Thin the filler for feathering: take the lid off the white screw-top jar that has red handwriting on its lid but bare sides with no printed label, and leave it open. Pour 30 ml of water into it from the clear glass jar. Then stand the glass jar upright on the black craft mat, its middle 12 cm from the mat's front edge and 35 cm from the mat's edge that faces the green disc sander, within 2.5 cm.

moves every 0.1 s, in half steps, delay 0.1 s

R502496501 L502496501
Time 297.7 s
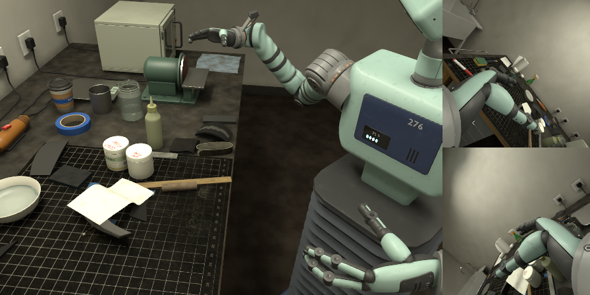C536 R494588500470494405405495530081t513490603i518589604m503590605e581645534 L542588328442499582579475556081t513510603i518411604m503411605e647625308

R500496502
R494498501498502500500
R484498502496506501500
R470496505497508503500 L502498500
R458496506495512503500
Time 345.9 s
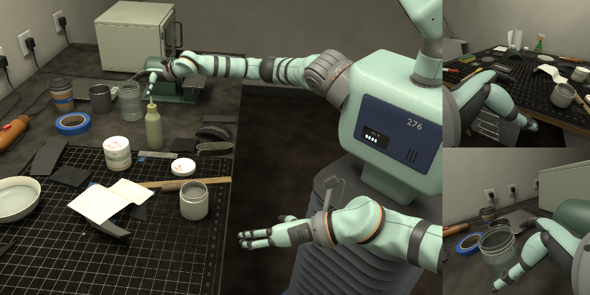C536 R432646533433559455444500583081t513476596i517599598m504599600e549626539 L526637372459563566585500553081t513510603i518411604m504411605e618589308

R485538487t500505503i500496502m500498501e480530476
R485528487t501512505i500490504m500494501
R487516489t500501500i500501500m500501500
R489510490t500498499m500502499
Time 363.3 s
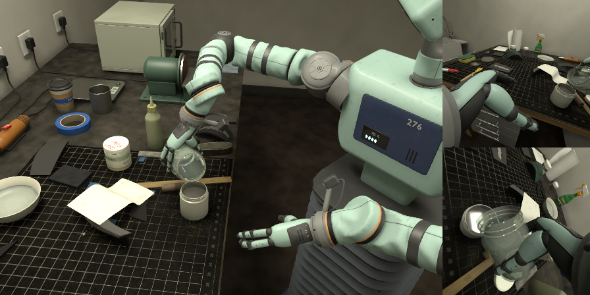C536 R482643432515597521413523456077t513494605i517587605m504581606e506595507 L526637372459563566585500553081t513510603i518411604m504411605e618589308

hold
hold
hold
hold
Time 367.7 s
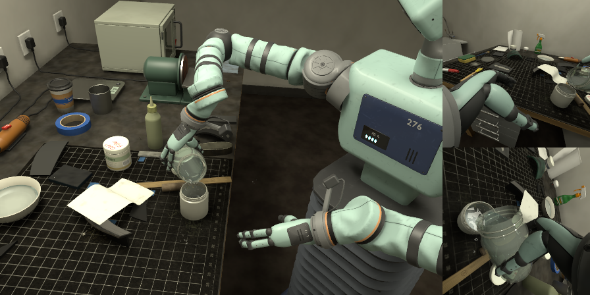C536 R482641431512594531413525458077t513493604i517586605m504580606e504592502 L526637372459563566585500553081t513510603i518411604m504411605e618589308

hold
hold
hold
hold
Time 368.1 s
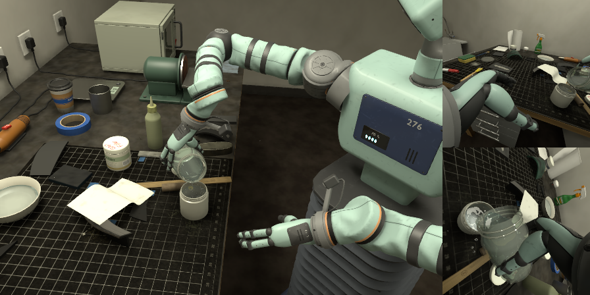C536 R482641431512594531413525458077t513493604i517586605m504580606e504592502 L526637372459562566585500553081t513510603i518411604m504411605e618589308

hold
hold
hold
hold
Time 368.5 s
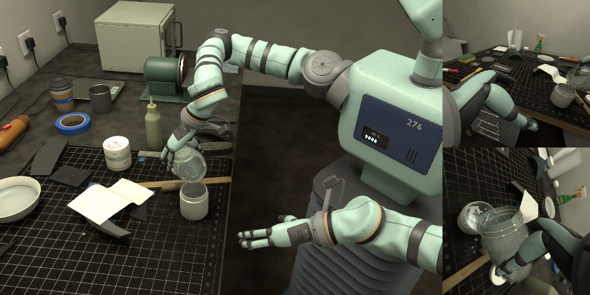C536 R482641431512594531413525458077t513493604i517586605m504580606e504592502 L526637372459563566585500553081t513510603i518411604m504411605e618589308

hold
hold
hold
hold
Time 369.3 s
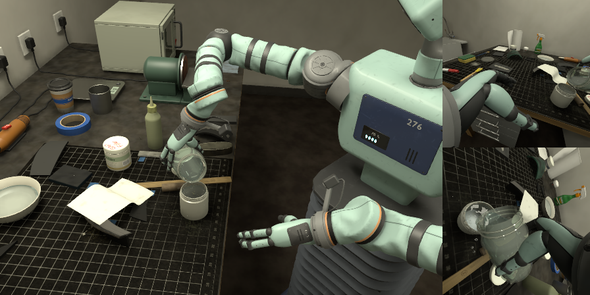C536 R482641431512594531413525458077t513493604i517586605m504580606e504592502 L526637372459562566585500553081t513510603i518411604m504411605e618589308

hold
hold
hold
R502494501494500499500
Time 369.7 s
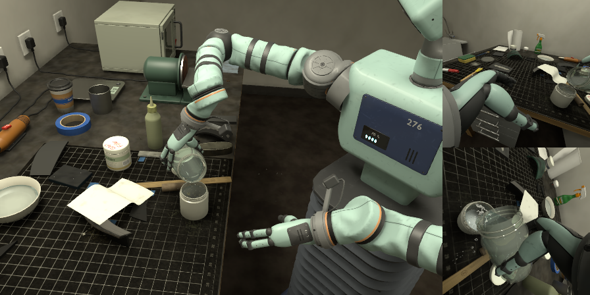C536 R482641431512594531413525458077t513493604i517586605m504580606e504592502 L526637372459562566585500553081t513510603i518411604m504411605e618589308

R500496502487502499500
R503498503487500497500
R503498503486500495500
hold
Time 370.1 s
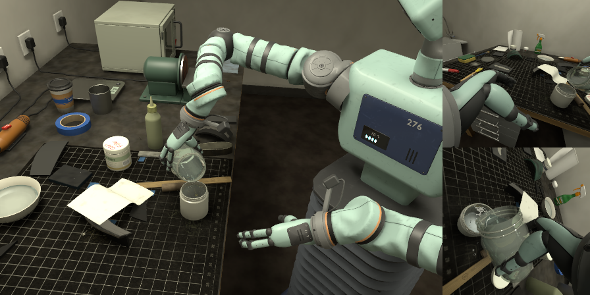C536 R481642432513596525413523457077t513493604i517586605m504580606e505592506 L526637372459562566585500553081t513510603i518411604m504411605e618589308

hold
hold
hold
hold
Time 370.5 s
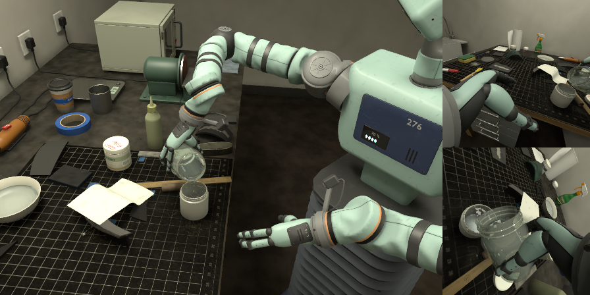C536 R481642432515597521413523456077t513493604i517586605m504580606e506592507 L526637372459562566585500553081t513510603i518411604m504411605e618589308

hold
hold
Rt500526503i500491502m500489500
hold
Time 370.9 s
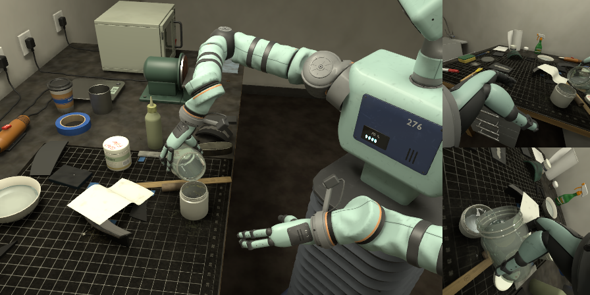C536 R481642432515597521413523456077t513493604i517586605m504580606e506592507 L526637372459563566585500553081t513510603i518411604m504411605e618589308

hold
hold
hold
hold
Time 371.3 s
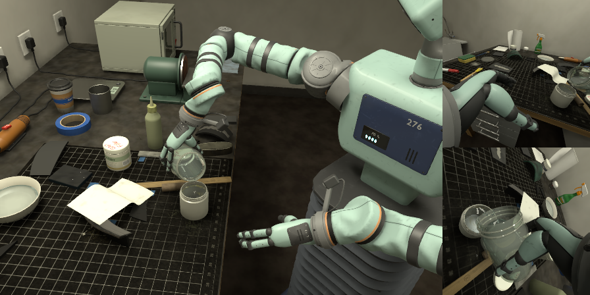C536 R481642432515597521413523456077t513493604i517586605m504580607e506592507 L526637372459562566585500553081t513510603i518411604m504411605e618589308

hold
hold
hold
hold
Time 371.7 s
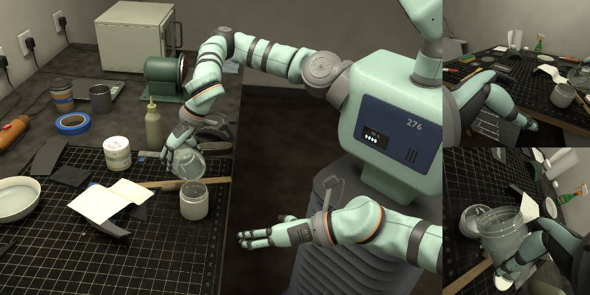C536 R481642432515597521413523456077t513493604i517586605m504580607e506592507 L526637372459563566585500553081t513510603i518411604m504411605e618589308

hold
hold
hold
hold
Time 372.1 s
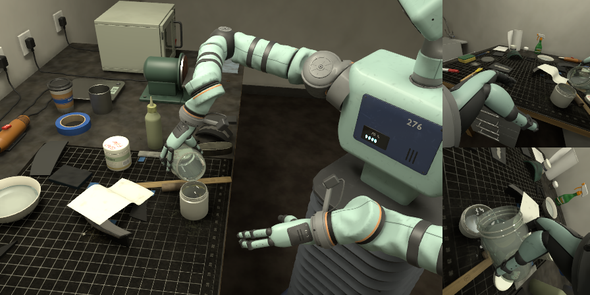C536 R481642432515597521413523456077t513493604i517586605m504580607e506592507 L526637372459562566585500553081t513510603i518411604m504411605e618589308

hold
hold
hold
hold
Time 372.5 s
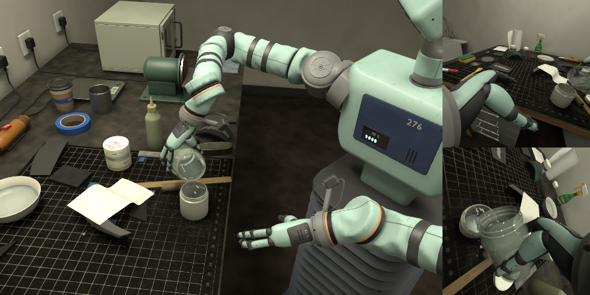C536 R481642432515597521413523456077t513493604i517586605m504580607e506592507 L526637372459562566585500553081t513510603i518411604m504411605e618589308

hold
hold
hold
hold
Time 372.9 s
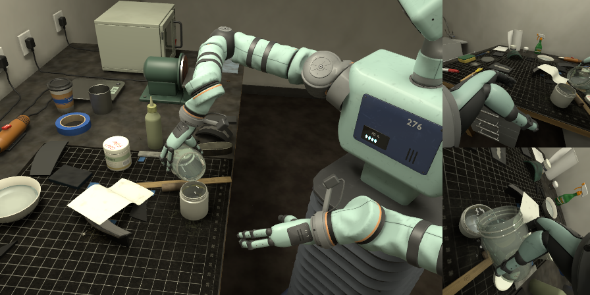C536 R481642432515597521413523456077t513493604i517586605m504580607e506592507 L526637372459562566585500553081t513510603i518411604m504411605e618589308

hold
hold
hold
hold
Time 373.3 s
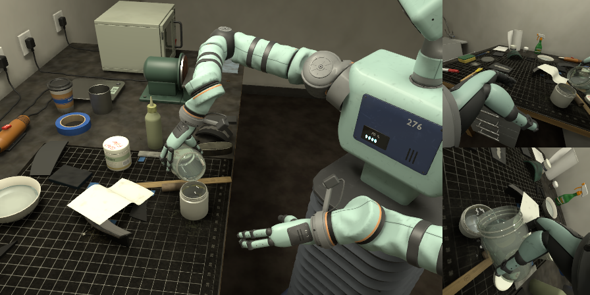C536 R481642432515597521413523456077t513493604i517586605m504580607e506592507 L526637372459562566585500553081t513510603i518411604m504411605e618589308

hold
hold
hold
hold
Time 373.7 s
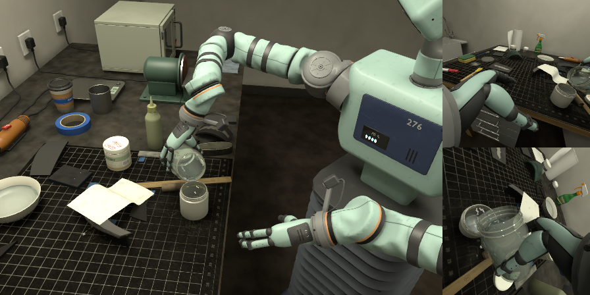C536 R481642432515597521413523456077t513493604i517586605m504580607e506592507 L526637372459562566585500553081t513510603i518411604m504411605e618589308

hold
hold
hold
hold
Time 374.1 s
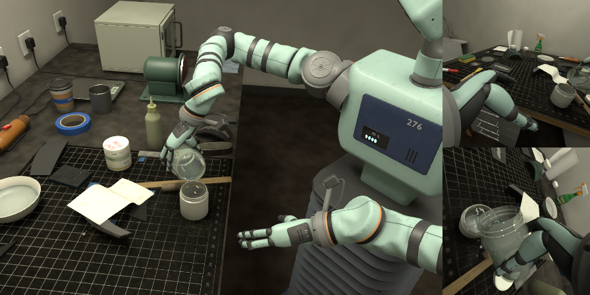C536 R481642432515597521413523456077t513493604i517586605m504580607e506592507 L526637372459563566585500553081t513510603i518411604m504411605e618589308

hold
hold
hold
hold
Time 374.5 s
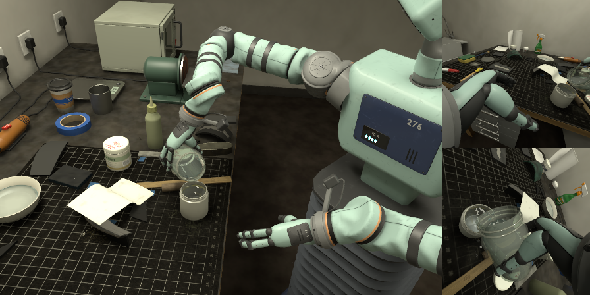C536 R481642432515597521413523456077t513494605i517586605m504580607e506592507 L526637372459563566585500553081t513510603i518411604m504411605e618589308

hold
hold
hold
hold
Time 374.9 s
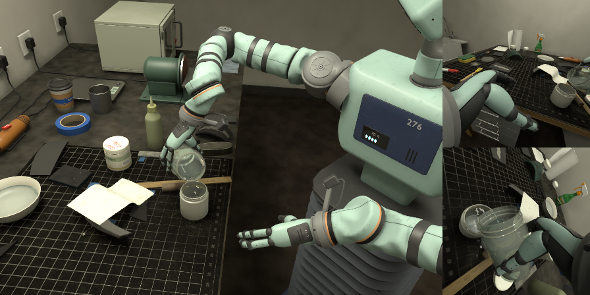C536 R481642432515597521413523456077t513494605i517586605m504581607e506592507 L526637372459562566585500553081t513510603i518411604m504411605e618589308

hold
hold
hold
hold
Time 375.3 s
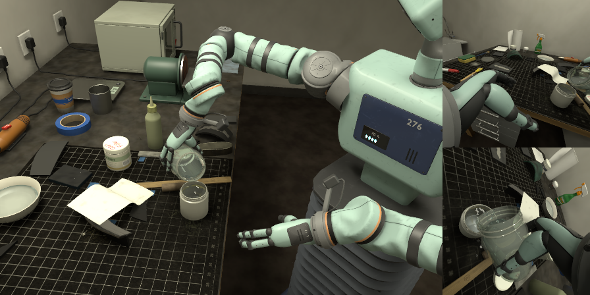C536 R481642432515597521413523456077t513494605i517586605m504581607e506592507 L526637372459562566585500553081t513510603i518411604m504411605e618589308

hold
hold
hold
hold
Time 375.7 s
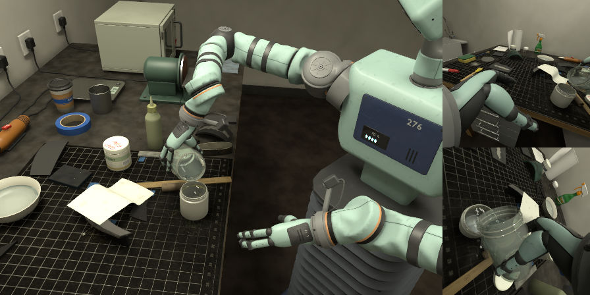C536 R481642432515597521413523456077t513494605i517586605m504581607e506592507 L526637372459562566585500553081t513510603i518411604m504411605e618589308

hold
hold
R502494501493500497500
R503494503485498495500
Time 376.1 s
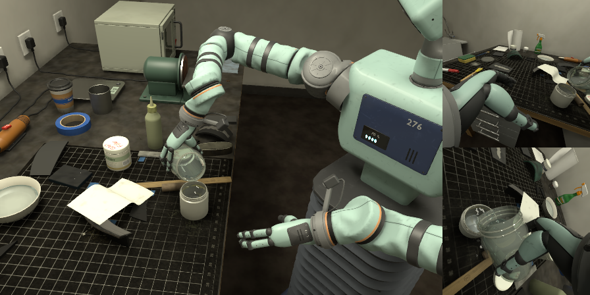C536 R481642432515597521413523456077t513494605i517586605m504581607e506592507 L526637372459562566585500553081t513510603i518411604m504411605e618589308

R502494508480498494500
R500492510478500493500
R499486513473500490500
R497476515469500489500
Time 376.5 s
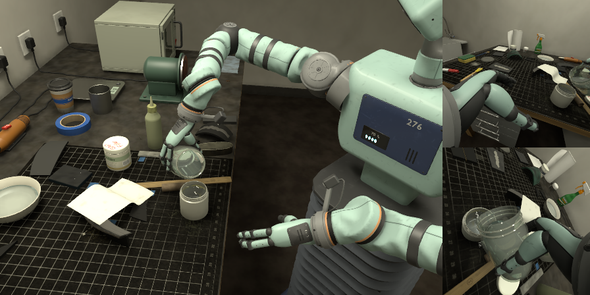C536 R481642433519598507414520453077t513494605i517586605m504581607e511590514 L526637372459562566585500553081t513510603i518411604m504411605e618589308

R495460514469500489500
R493448506466500487500
R494448491466500487500
R494456477467500489500
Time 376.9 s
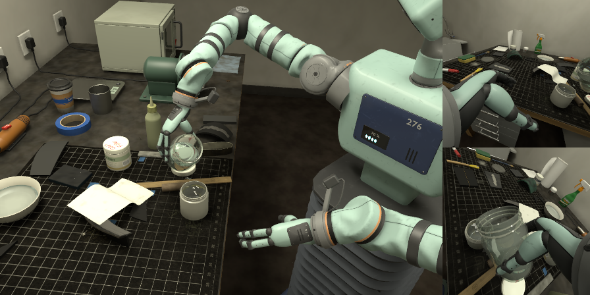C536 R480635434528594484416516448077t512494605i517586605m504581607e519579520 L526637372459562566585500553081t513510603i518411604m504411605e618589308

R493468463467500489500
R494476450466500487500t502526503
R497486437466498487500
R499494426467498489500
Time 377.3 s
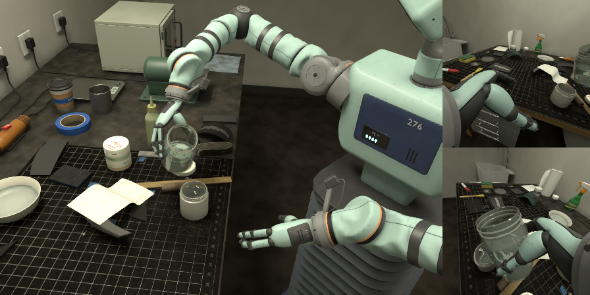C536 R478628425537584460418510444077t511494604i517586605m503581607e518582520 L526637372459562566585500553081t513510603i518411604m504411605e618589308

R499506416467500489500
R498518412469500489500
R501528416473500490500t504526503m500488499
R502536423477500491500
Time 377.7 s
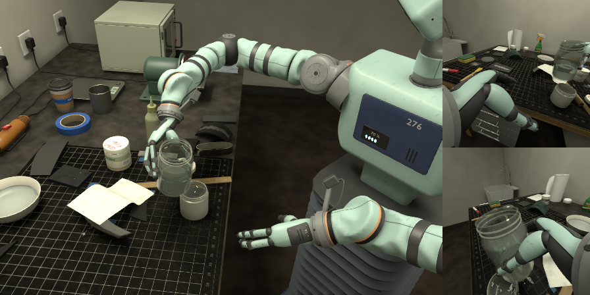C536 R477630407544568442419503442077t511494604i517586605m503581607e509602512 L526637372459563566585500553081t513510603i518411604m504411605e618589308

R501542436485500495500
R502546448494500499500
R503546460498500500500
R504546472
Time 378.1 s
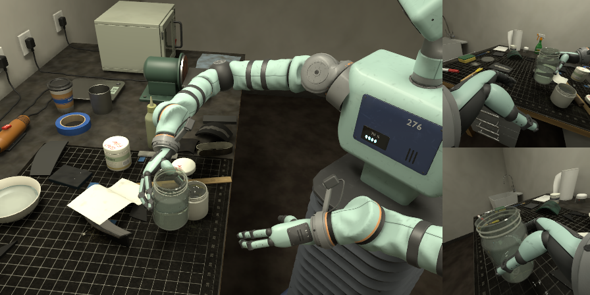C536 R476640392548559435419500441077t512494605i517586605m503581607e506616502 L526637372459563566585500553081t513510603i518411604m504411605e618589308

R503542485
R503536493
R503528497
R504520499
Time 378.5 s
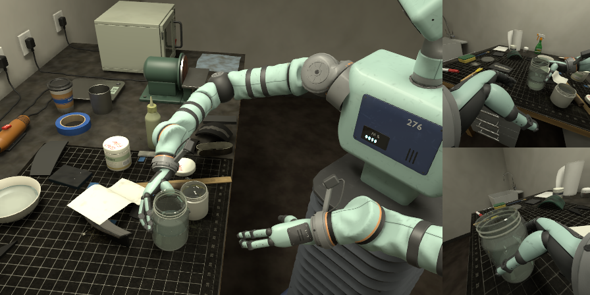C536 R476650387548559434419500441077t512494605i517586605m503581607e506623497 L526637372459563566585500553081t513510603i518411604m504411605e618589308

R504508499
hold
R504494501
hold
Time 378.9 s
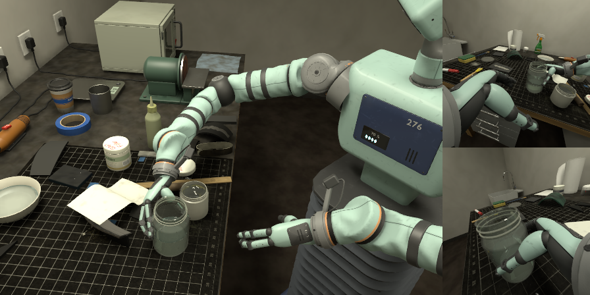C536 R476654387548559434419500441077t512494605i517586605m503581607e506625496 L526637372459562566585500553081t513510603i518411604m504411605e618589308

hold
hold
hold
hold
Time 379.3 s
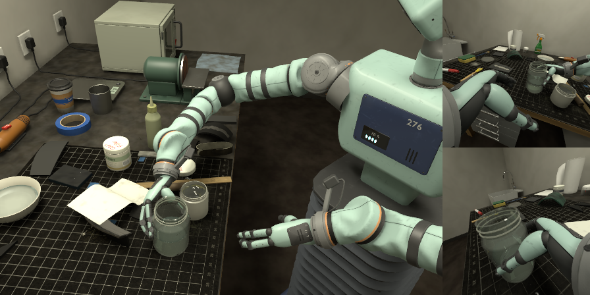C536 R476654387547559435419500441077t512494605i517586605m503581607e506625496 L526637372459562566585500553081t513510603i518411604m504411605e618589308

R502496501
R503500503
R503502503
R502502501
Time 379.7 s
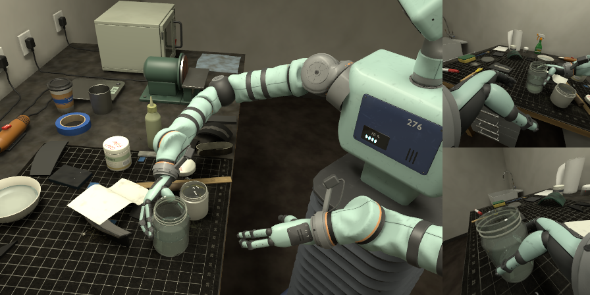C536 R476654388547559434419500441077t513494605i517586605m503581607e507625497 L526637372459562566585500553081t513510603i518411604m504411605e618589308

R504504499t501527502
R503504497
R502494500
R502492500t499526502
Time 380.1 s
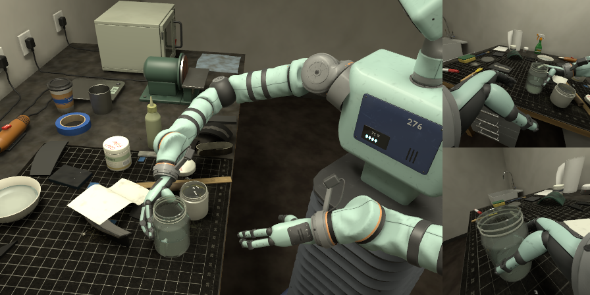C536 R476655388547558434419499441077t514494605i517587605m504581607e507626496 L526637372459563566585500553081t513510603i518411604m504411605e618589308

hold
hold
hold
R504496499
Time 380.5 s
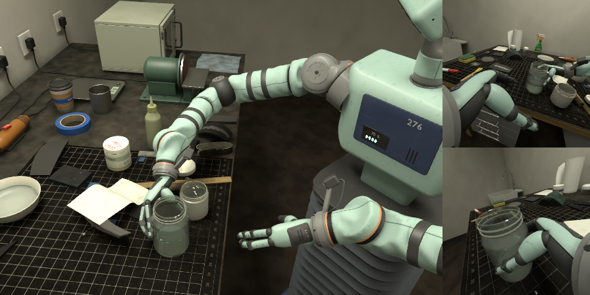C536 R476655388548559434419500441076t513494605i517586605m503581606e507626497 L526637372459562566585500553081t513510603i518411604m504411605e618589308

hold
hold
hold
hold
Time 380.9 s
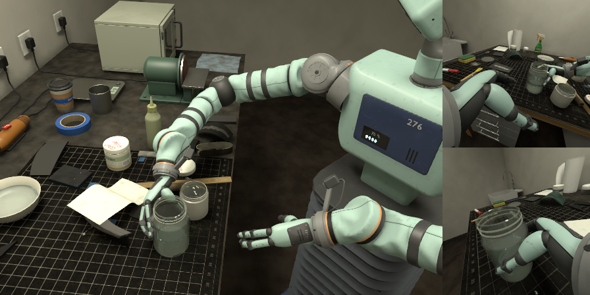C536 R476655388548559434419500441076t513494605i517586605m503581606e507626497 L526637372459562566585500553081t513510603i518411604m504411605e618589308

hold
hold
hold
hold
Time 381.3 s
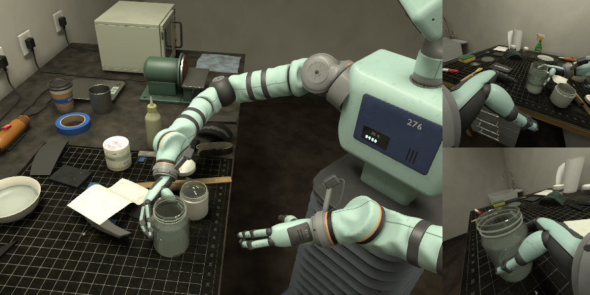C536 R476655388548559434419500441076t513494605i517586605m503581606e507626497 L526637372459562566585500553081t513510603i518411604m504411605e618589308

hold
hold
hold
hold
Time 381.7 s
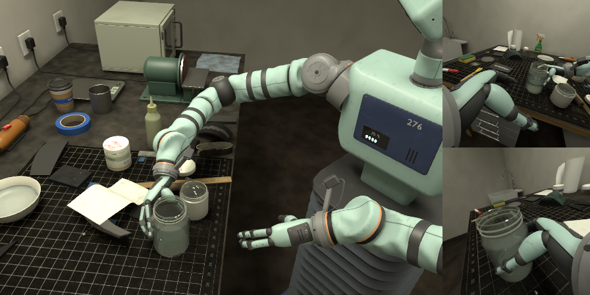C536 R476655388548559434419500441076t513494605i517586605m503581606e507626497 L526637372459562566585500553081t513510603i518411604m504411605e618589308

hold
hold
hold
hold
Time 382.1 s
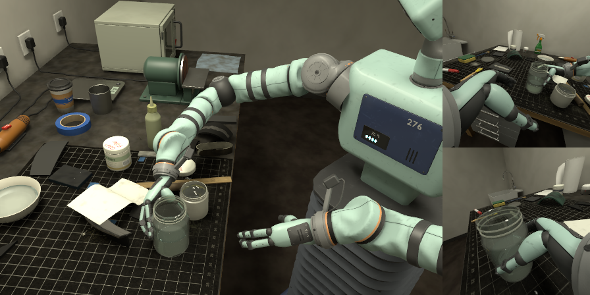C536 R476655388548559434419500441076t513494605i517586605m503581606e507626497 L526637372459562566585500553081t513510603i518411604m504411605e618589308

hold
hold
hold
hold
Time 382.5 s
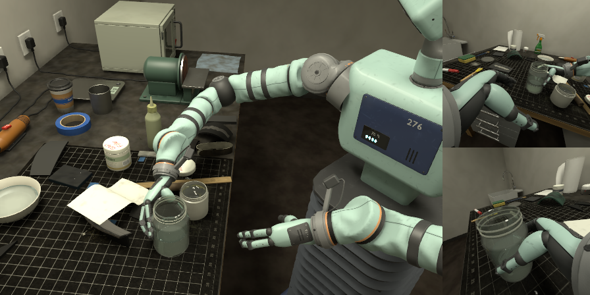C536 R476655388548559434419500441076t513494605i517586605m503581606e507626497 L526637372459562566585500553081t513510603i518411604m504411605e618589308

hold
hold
hold
hold
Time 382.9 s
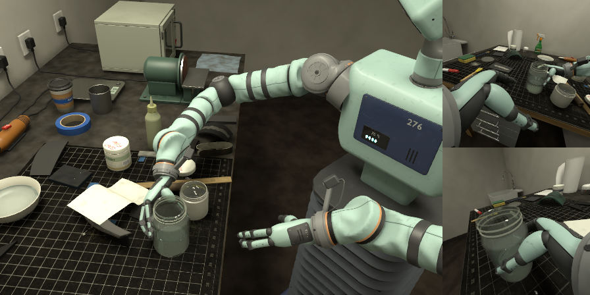C536 R476655388548559434419500441076t513494605i517586605m503581606e507626497 L526637372459562566585500553081t513510603i518411604m504411605e618589308

hold
hold
Rt499526502i501490502m500488499
hold
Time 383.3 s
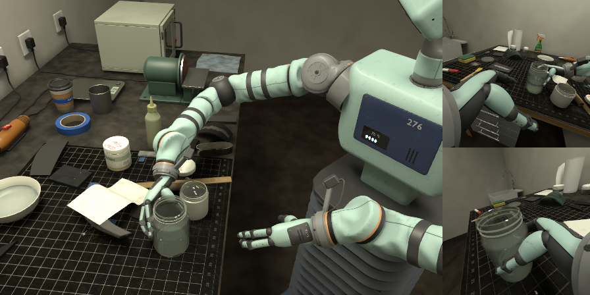C536 R476655388548559434419500441076t513494605i517586605m503581606e507626497 L526637372459562566585500553081t513510603i518411604m504411605e618589308

hold
hold
hold
hold
